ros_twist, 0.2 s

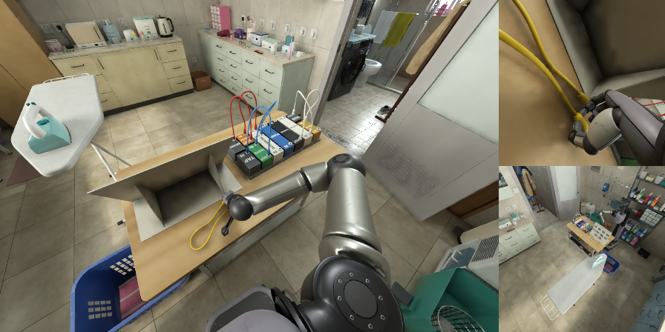R 447 -138 760, 10 -25 -96, 97 22 4, 4, tips 14 26 90, 15 47 92, 5 37 56, -8 34 51. Base. Head -28 48. Camera 120 -39 1376, 59 -31 -74, -47 -88 0

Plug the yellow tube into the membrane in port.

twist: {linear: {x: -0.001, y: -0.001, z: 0.011}, angular: {x: 0.00, y: 0.00, z: 0.00}}
gripper: {position: 0.000}
thumb: {thumb_x: 0.006, thumb_y: 0.026, thumb_z: -0.013}
index: {index_x: 0.005, index_y: -0.019, index_z: -0.013}
middle: {middle_x: 0.000, middle_y: 0.000, middle_z: -0.008}
ring: {ring_x: 0.000, ring_y: 0.000, ring_z: -0.008}
cmd_vel: {linear: {x: 0.000, y: 0.000}, angular: {z: 0.00}}
head: {pan: 0.00, tilt: 0.00}
